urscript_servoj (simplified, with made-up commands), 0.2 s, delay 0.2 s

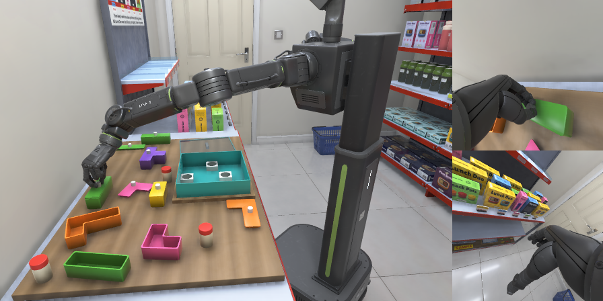R joints 120 92 -105 133 -105 74 -137, 417 -337 242, 0 0 -100, 100 0 0, 81, tips 13 -10 103, 18 89 104, 3 90 105, -11 90 102, -24 88 86. L joints 78 83 -103 52 61 -59 84, 341 795 70, -2 6 -100, 14 -99 -6, 6, tips 13 -28 104, 20 -45 105, 6 -48 105, -9 -36 47, -18 -35 43. Torso joints 692. Base. Camera -459 1045 490, 65 -64 -40, -71 -71 -2
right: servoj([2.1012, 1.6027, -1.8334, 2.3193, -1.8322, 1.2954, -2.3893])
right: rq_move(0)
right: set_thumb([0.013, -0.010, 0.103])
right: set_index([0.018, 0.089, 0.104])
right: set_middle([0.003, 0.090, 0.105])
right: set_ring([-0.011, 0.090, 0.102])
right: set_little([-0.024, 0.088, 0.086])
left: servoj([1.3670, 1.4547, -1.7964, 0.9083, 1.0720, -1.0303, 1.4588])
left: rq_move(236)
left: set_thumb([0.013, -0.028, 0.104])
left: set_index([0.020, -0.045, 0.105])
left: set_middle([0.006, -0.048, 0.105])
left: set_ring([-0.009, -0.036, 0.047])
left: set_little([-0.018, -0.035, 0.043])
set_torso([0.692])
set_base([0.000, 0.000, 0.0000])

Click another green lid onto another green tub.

right: servoj([2.1020, 1.5914, -1.8326, 2.3178, -1.8321, 1.2994, -2.3809])
left: servoj([1.3302, 1.4250, -1.8110, 0.8652, 1.1025, -0.9925, 1.4626])
left: rq_move(255)
left: set_thumb([0.014, -0.042, 0.099])
left: set_index([0.018, -0.039, 0.103])
left: set_middle([0.005, -0.040, 0.101])
set_torso([0.691])
